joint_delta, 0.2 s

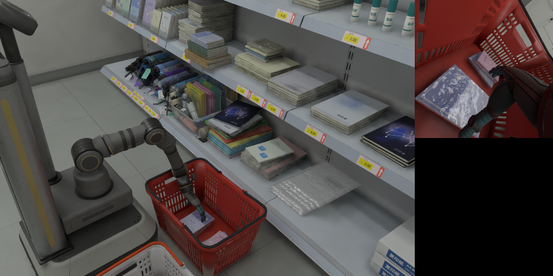R joints 12 76 10 86 -78 49 149, 451 -133 93, -7 -2 -100, 0 -100 2, 81, tips 13 -28 92, 17 107 93, 4 107 94. Torso joints 9. Base. Camera -280 -1177 1378, 51 66 -56, 79 -61 0

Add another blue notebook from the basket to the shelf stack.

R498516497487492490499500t500501501i500498501m500499500 B500500500
